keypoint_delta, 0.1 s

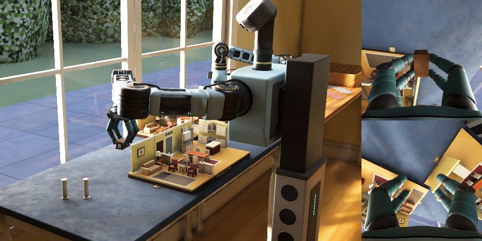R 176 471 2075, 0 100 0, -4 0 -100, 57, tips 19 -36 131, 19 37 131, -19 36 131, -19 -36 131. L -201 522 1615, -2 100 0, -91 -1 42, 25, tips 19 19 131, 19 -21 131, -19 -21 131, -19 20 131. Base. Camera 671, 0 27 96, 100 -1 0

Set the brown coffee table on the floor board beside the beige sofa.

R500500500500500505500500496t500500500i500500500m500500500r500500500 L577480513520501495490500503t500490497i500516494m500515494r500485495 B500500500
